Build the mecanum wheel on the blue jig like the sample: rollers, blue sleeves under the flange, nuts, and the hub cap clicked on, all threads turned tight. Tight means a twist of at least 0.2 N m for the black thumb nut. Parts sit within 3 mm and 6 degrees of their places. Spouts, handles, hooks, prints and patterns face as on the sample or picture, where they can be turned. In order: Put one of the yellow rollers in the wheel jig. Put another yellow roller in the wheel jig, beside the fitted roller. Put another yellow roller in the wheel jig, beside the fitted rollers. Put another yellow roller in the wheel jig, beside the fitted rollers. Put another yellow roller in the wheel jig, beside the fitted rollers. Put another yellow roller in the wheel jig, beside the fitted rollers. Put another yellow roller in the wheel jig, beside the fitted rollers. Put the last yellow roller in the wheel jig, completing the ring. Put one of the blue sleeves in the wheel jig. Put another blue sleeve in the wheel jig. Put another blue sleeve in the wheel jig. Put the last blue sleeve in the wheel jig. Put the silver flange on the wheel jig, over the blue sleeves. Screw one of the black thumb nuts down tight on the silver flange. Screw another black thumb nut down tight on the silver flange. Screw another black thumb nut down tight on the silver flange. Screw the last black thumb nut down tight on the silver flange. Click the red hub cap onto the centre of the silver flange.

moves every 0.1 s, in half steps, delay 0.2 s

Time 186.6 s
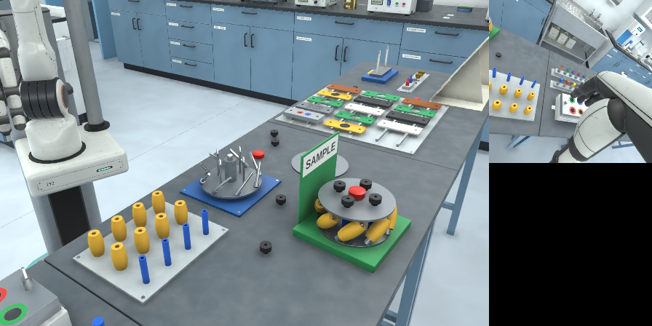C529 R387574438500600500552500415136t521485675i530648677m506649678r482650673l460647646e347521565

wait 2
Ri501500500m501500500r500485502l500497502
Ri503500500m502500500r501441491l502469509
Rm503500500r502417458l509424494
Ri502501500r503434425l510416453
Rr501474440l505453435
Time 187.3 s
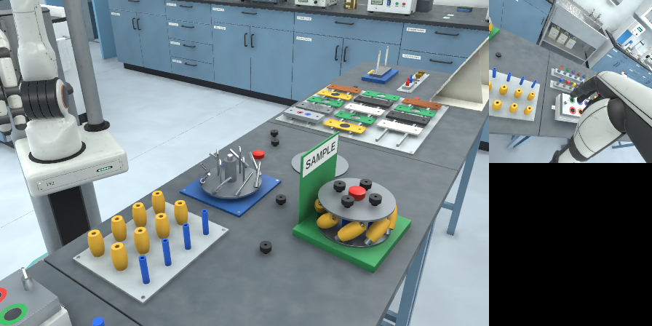C529 R387574438500600500552500415136t521485675i532648677m507649678r483603669l462623654e347521565

Rr501495474l502489452
Rr501500497l500500485
Ri501499500r501500495l501500494
R506504502t500506502i501494501m500494500
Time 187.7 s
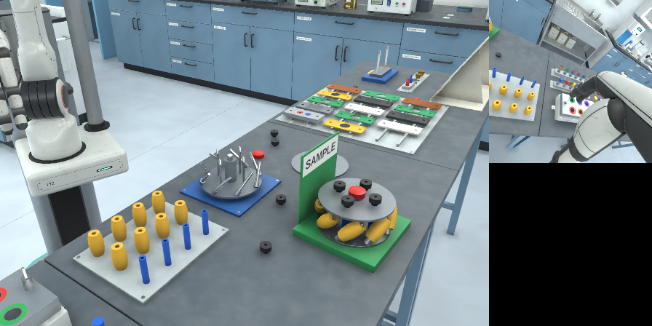C529 R387574438500600500552500415136t521484675i533648677m509649678r485556599l470555589e347521565

R516512505t500511501i500490500m500488500
R529520508498500502500t500511501i500494499m500488500
R541526511t500511500i500496498m500488500r500500499
R551532515498500504500t500511500i500493499m500488500
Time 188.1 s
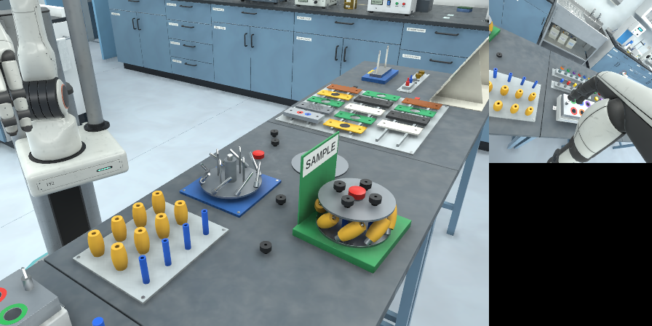C529 R389576439499600500552500415123t522493677i533636680m509640678r486557595l470555585e347521565

R555538514496500504500t500511500i500489500m500488500
R557540516t500511500i500489500m500488500
R559540516498500502500t500511500i500489500m500488500
R559538516496500504500t500510500i500489500m500488500
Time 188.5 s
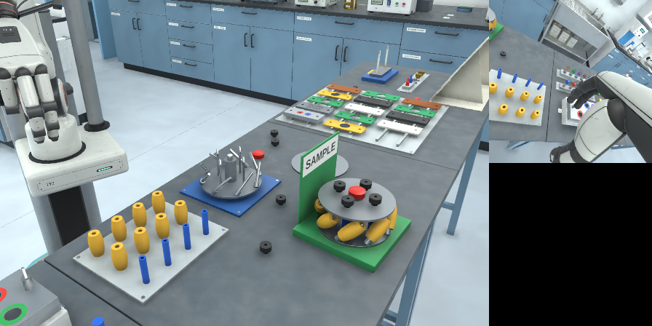C529 R400583441496600498552501415096t522507677i533626678m509624678r486557594l470555585e344522565

R557538516t500509500i500489500m500488500
R557538516496498502500t500509500i500488500m500488500
R559540516t500509500i500488500m500488500
R559540516498500502500t500510500i500488500m500489500
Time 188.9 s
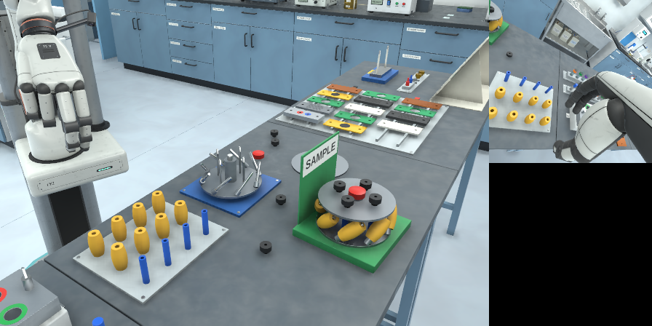C529 R413592445493600496552500415068t522520677i533611678m509608678r486557594l470555585e342521562

R557540516498500502500t500510500i500494500m500495500
R559540516496500502500t500510500i500494500m500497500
R559540516496500502500t500503499i500496499m500497499r500500499l500500499
R557538514498498502500t501512497i499491498m500492498r500500496l500501497
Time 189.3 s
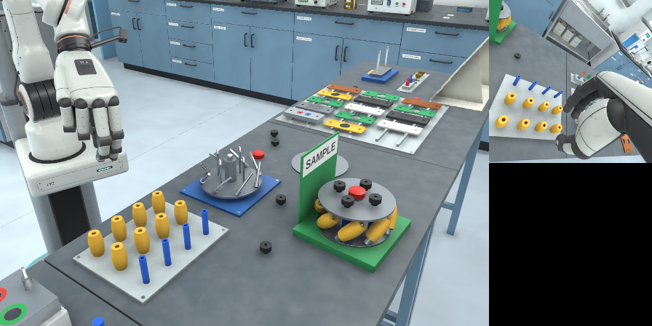C529 R426601448490599495552501415044t522532677i533598678m509596678r486557594l470555585e344520556

R557540514498498502500t500501500i500499500m500499500r499500500l500501500
R557540516496500502500t500508499i500498500m500498499r500500499l501500499
R557538516496500502500t499497501i501504501m500504501r500500502l501499502
R559538516498500502500
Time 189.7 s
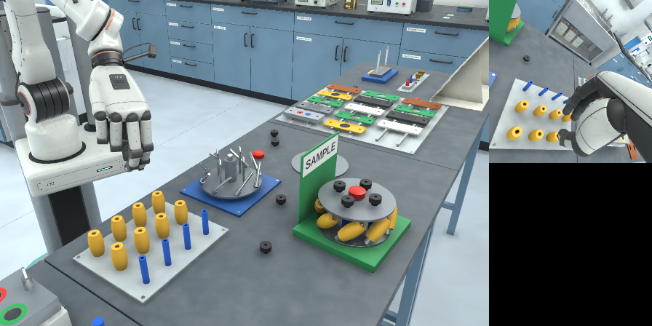C529 R439610451487599493553501415031t522540676i533593677m509592677r486557593l470556583e350520549

R557538516498500502500l500500501
R557540516496500502500
R555536514496498502500
R547538513498498502500
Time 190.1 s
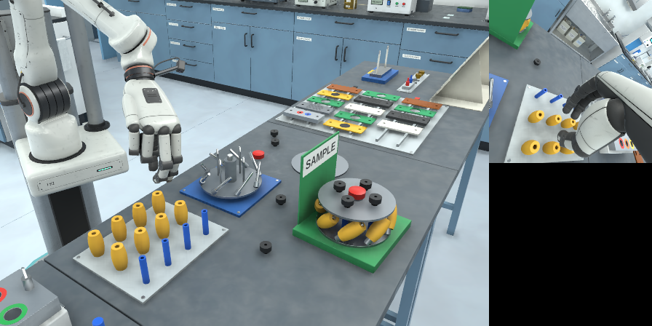C529 R452618454484598491552501415035t521538676i534595678m509595678r486557594l470555585e359521542

R533538510
R516534505
R504526502
R498516500
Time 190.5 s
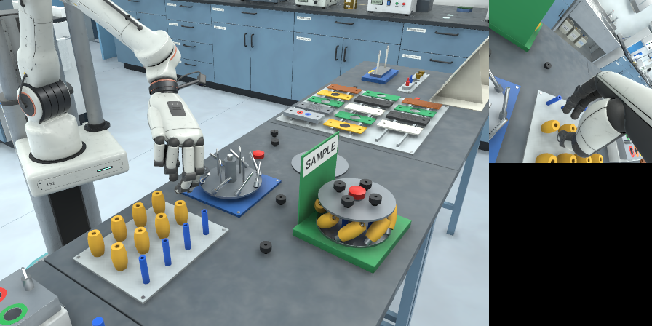C529 R462627456482598489553501415036t521538676i534595678m509595678r486557594l470555585e369523538

hold
R496498500
hold
hold
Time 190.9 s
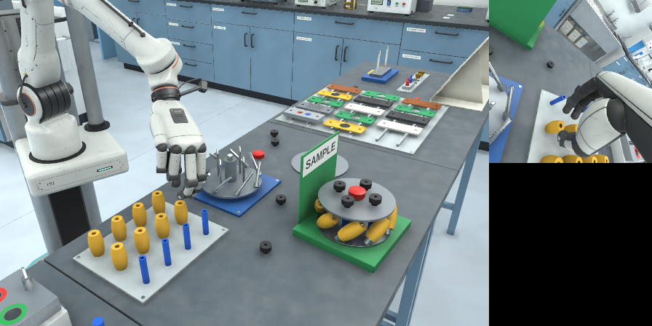C529 R462630456482598489553500415036t521538676i534595678m509595678r486557594l470555585e370523537

hold
hold
R496496500
hold
R496496500
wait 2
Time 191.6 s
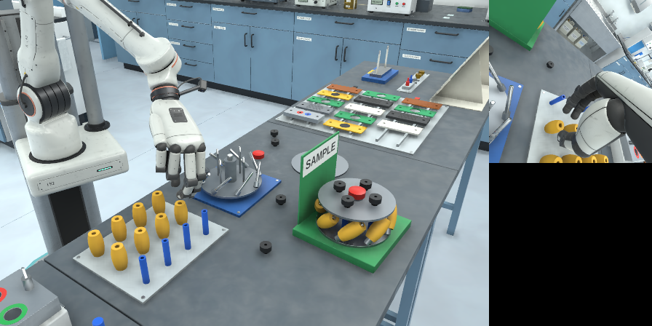C529 R462630456483598489553500415036t521538676i534595678m509595678r486557594l470555585e370523537

R498512494
R497526490
R497536490
R498536494498502500500
R498532498
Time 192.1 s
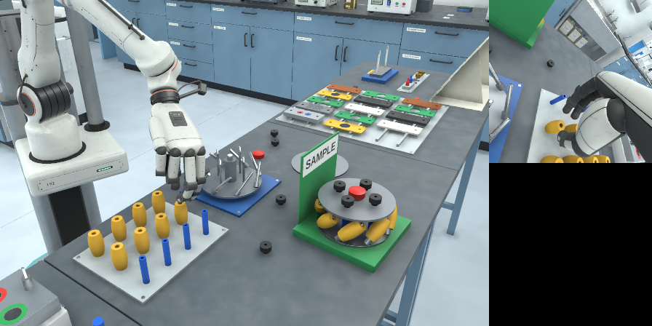C529 R462633455482598489553500415036t521538676i534595678m509595678r486557594l470555585e371524536

R496526500500500500500
hold
R498502500
hold
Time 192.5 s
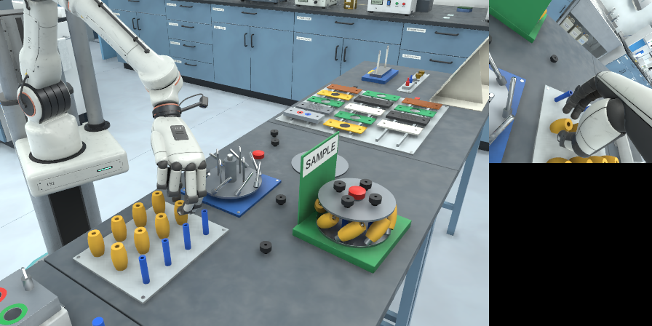C529 R462640454482598489552500415036t521538676i534595678m509595678r486557594l470555585e375525534

hold
Rt500502500i500497500m500498500
Rt500505500i500495500m500495500
Ri500495500
Rt500504500i500495500m500495500
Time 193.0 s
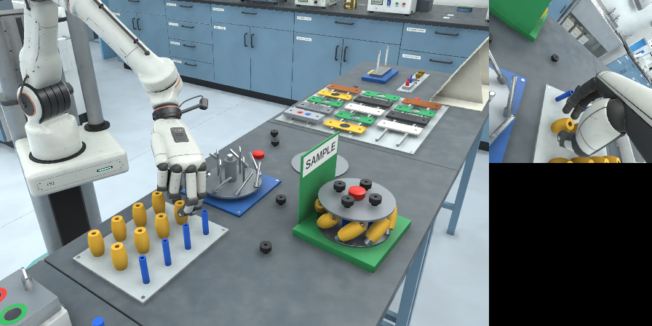C529 R462641454482598489552500415035t521538676i534595678m509594678r486557594l470555585e375525534

Rt500503500i500495500m500495500
Rt500503500i500495500m500495500
Rt500498500i500495500m501500500
Ri500495500m500501500
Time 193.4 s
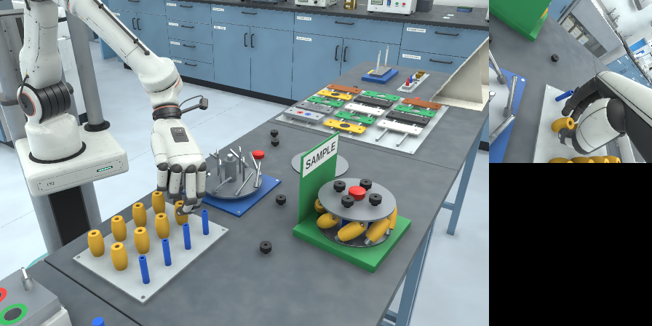C529 R462641454482598489552500415023t521543676i534588678m509588678r486557594l470555585e375525534

Rt500501500i500499500m500499500
Rt500506499i499498499m500496499r500500499l500500499
Rt501509498m500495498r500500496l501500496
Rt501507499i499497499m500497499r500500496l501501496
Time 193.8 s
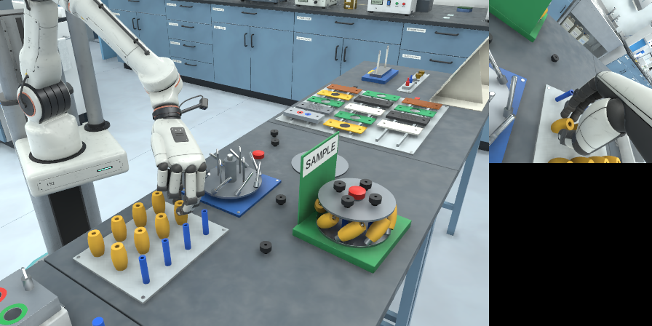C529 R462641454482598489552500415022t521541677i534583678m509587678r486557594l470555585e375525534

R498494500t501507499m500497499r500500496l501501496
R498474500t501508498i499496498m500496498r500500496l501501496
R498450502r500501496
R503430514496500496500t500510497i499494498m499494498r500501496l500501497
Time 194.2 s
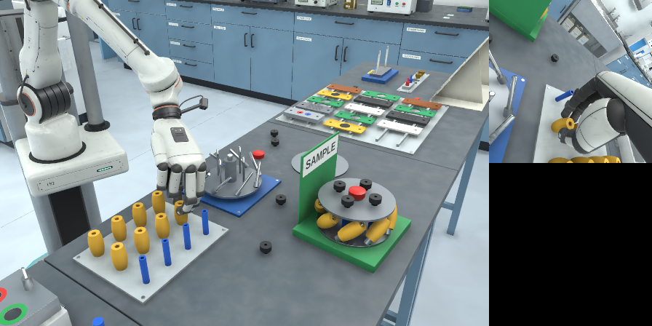C529 R462640454482598489552500415020t521544677i533584678m509586678r486557589l470556580e375525534

R508424530494502494500r500501496l500501497
R518420553487504491500t500511497r500501496l500501497
R525426572483504487500t501513497m500494498r499501496l500501497
R532436586481504485500r499501497
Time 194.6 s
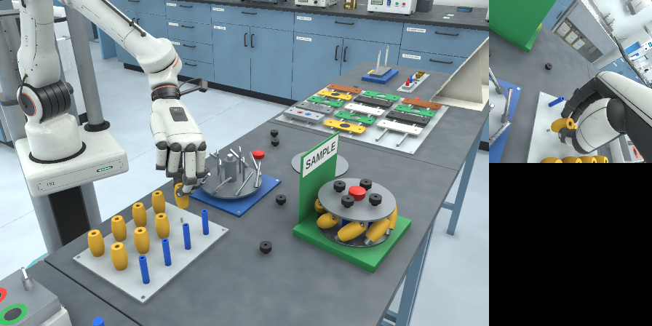C529 R463627457485598486552496415019t521544676i533583678m509585678r486558584l470558576e369523538

R536448592479506483500r499502498l500501498
R537464596477506484500i499494498m500493497l500501499
R539474602477506482500
R541484603477506480500r500502499
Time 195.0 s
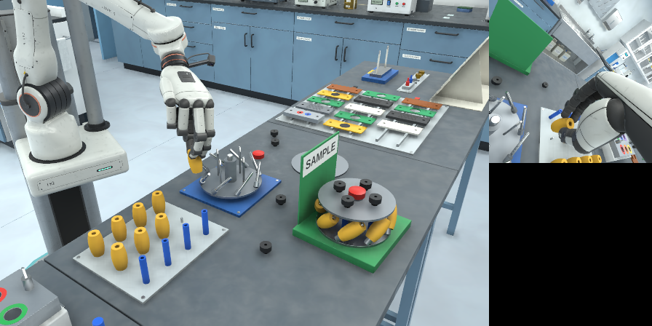C529 R471613474495596472547478415018t521544676i533583678m509586678r486559580l469559573e361521546

R541492603477506482500
R541500605477506482500
R543508603477506482500
R541526599477506482500
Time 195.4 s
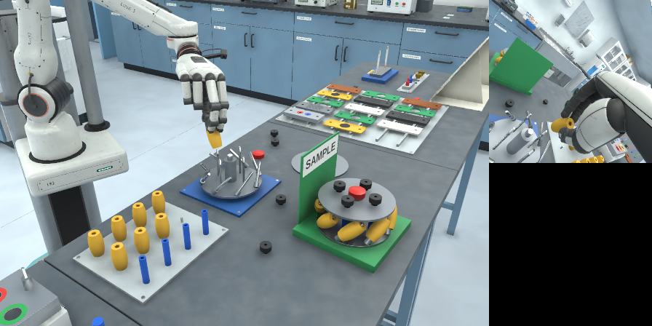C529 R481608495507589454538455419018t521544676i533583678m509585678r486561579l469560572e365521549

R538544592479506481500
R539560570481504485500
R537566544485502489500
R529558510491502493500
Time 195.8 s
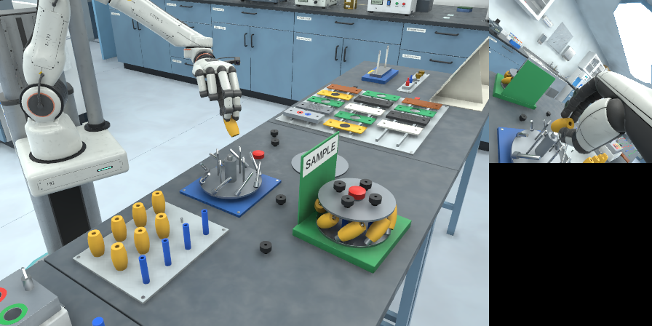C529 R490612515516577439527437427018t521544676i533583678m509585678r486561579l469560572e382526557

R519538487
R507518483
hold
hold
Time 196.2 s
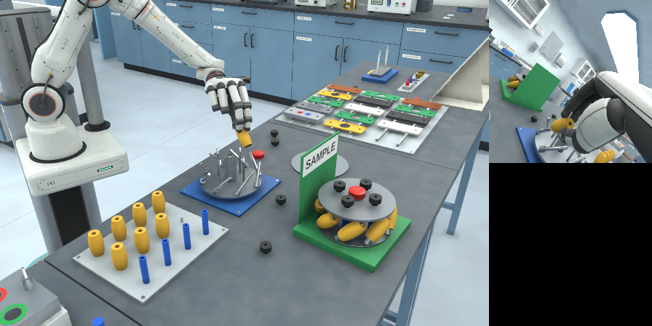C529 R497623519519571432521430432018t521544677i533583678m509585678r486561579l469560572e396534562

hold
hold
hold
R500502498500502504500
R504506496500504506500
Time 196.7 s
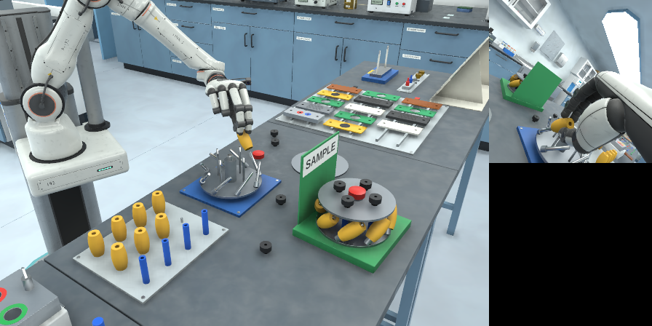C529 R497624519520571433522430432018t521544676i533583678m509585678r486561579l469560572e396534562

R506510494500504506500
R505512490
R507516485
R509520481i499495499
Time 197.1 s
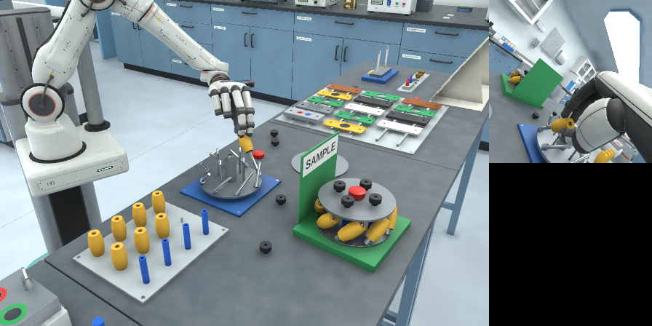C529 R498626518515572433523431431018t521544676i533583678m509585678r486561579l469560572e398536562

R514528473
R518534469
R516532471
R510524477
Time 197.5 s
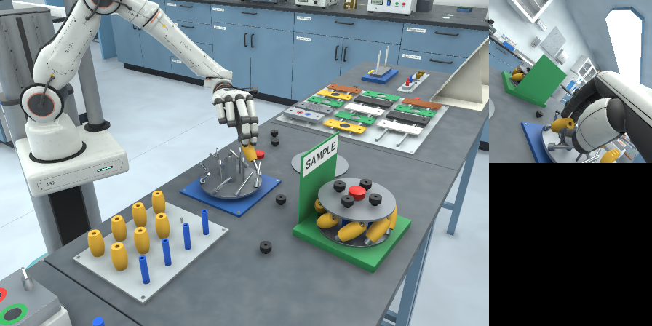C529 R501632513515572433523431431018t521544676i533583678m509585678r486561579l469560572e402538561

R503510490
R500500498
hold
hold
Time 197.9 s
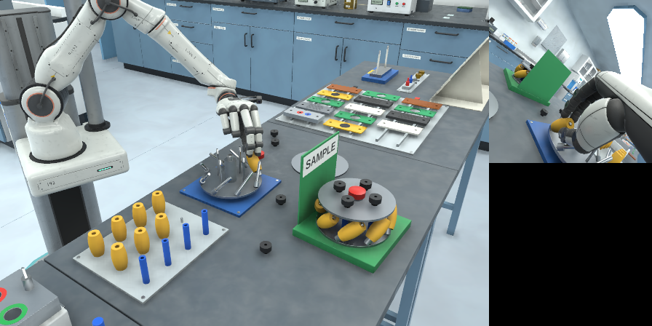C529 R504636509515572433523431431018t521544676i533583678m509585678r486561579l469560572e407541560

Rt500507498i500497499m500496498
Rt501500500i500499500m500499500
R496496500t500499500i500501500m500501500
R496494502t500499500i500502500m500502500
R489482513t500499500i500503500m500503500
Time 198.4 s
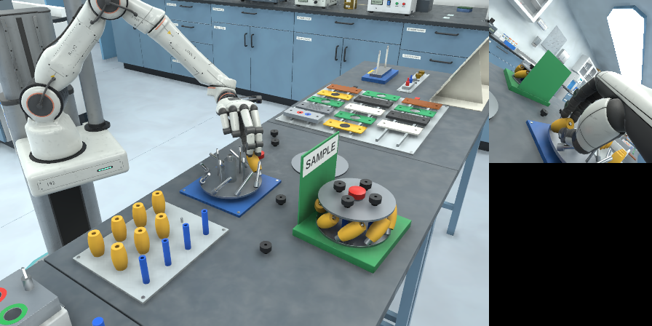C529 R504636509515572433523431431020t521543677i534583678m509586678r486561579l469560572e407541560

R479466521t500498500i500503500m500503500
R464444506504500506500t500492500i500511500m500508500r500498505l501498504
R451430481509502511500t500494500m500508500l500498504
R439428456513502515500t500497500r500497509l501497508
